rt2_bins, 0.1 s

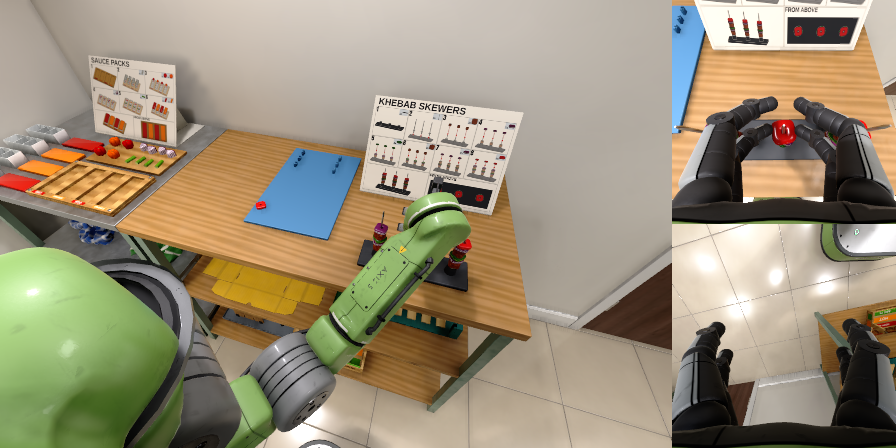R 369 -438 759, 0 0 -100, 0 100 0, 126, tips 18 -74 147, 18 74 147, -18 74 147, -18 -74 147. L 610 80 1005, 70 13 -70, 17 -98 0, 17, tips 18 18 145, 18 -15 145, -18 -21 146, -18 21 146. Base. Head 29 46. Camera 103 37 1488, 61 33 -72, 48 -88 0

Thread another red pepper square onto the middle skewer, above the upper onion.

0 128 128 128 128 128 128 0 128 128 128 128 128 128 128 128 128 128 128 128 128 128 131 128 128 128 163 128 131 129 128 125 128 128 125 129 128 131 129 128 128 128 128 128
